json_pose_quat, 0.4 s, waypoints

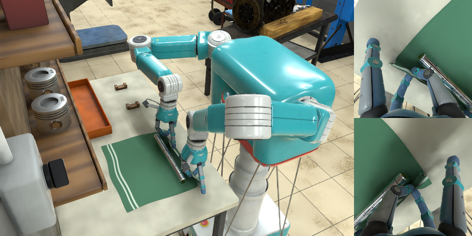R 350 -110 22, 9 0 -100, -100 -4 -9, 0, tips 0 -8 123, 85 0 117, 0 5 123, -79 0 120. L 341 116 22, 8 0 -100, 100 3 8, 0, tips 0 5 123, 84 0 118, 0 -8 123, -85 0 117. Base. Camera 666 783 814, -30 -74 -60, -93 37 1
{"right": {"position": [0.350, -0.110, 0.022], "rotation": [0.029, -0.721, 0.691, -0.033], "gripper": 0.000, "thumb": [0.000, -0.008, 0.123], "index": [0.085, 0.000, 0.117], "middle": [0.000, 0.005, 0.123], "ring": [-0.079, 0.000, 0.120]}, "left": {"position": [0.341, 0.116, 0.022], "rotation": [0.029, 0.695, 0.718, 0.029], "gripper": 0.000, "thumb": [0.000, 0.005, 0.123], "index": [0.084, 0.000, 0.118], "middle": [0.000, -0.008, 0.123], "ring": [-0.085, 0.000, 0.117]}, "base": [0.000, 0.000, 0.000]}

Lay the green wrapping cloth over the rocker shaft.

{"right": {"position": [0.362, -0.110, 0.038], "rotation": [0.127, -0.711, 0.681, -0.125], "thumb": [0.000, 0.007, 0.115], "index": [0.086, 0.000, 0.117], "middle": [0.000, -0.015, 0.109], "ring": [-0.076, 0.000, 0.122]}, "left": {"position": [0.353, 0.118, 0.038], "rotation": [0.119, 0.687, 0.705, 0.127], "thumb": [0.000, -0.009, 0.114], "index": [0.078, 0.000, 0.121], "middle": [0.000, 0.011, 0.110], "ring": [-0.086, 0.000, 0.117]}}
